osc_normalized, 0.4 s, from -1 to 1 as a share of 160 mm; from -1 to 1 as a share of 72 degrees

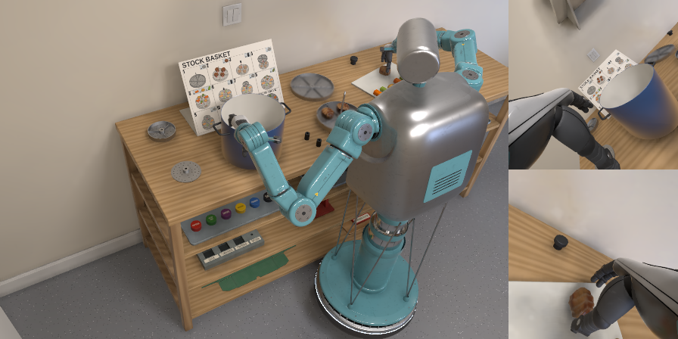R 634 -461 898, 0 -1 -100, 87 -50 1, 74, tips 15 1 125, 21 91 125, 4 90 125. L 292 520 1092, 34 -6 -94, -92 16 -34, 96, tips 15 12 123, 21 -106 124, 4 -106 125. Base. Camera -748 1096 2128, 61 -37 -70, -50 -87 3

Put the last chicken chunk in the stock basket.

[-0.002, -0.003, -0.141, 0.000, 0.000, 0.000, -0.27, 0.001, 0.026, 0.000, 0.000, -0.035, 0.000, 0.000, -0.034, 0.000, 0.000, 0.000, 0.000, 0.000, 0.000, 0.000, -1.00, 0.000, 0.000, 0.000, 0.000, 0.000, 0.000, 0.000, 0.000, 0.000, 0.000, 0.000, 0.000]
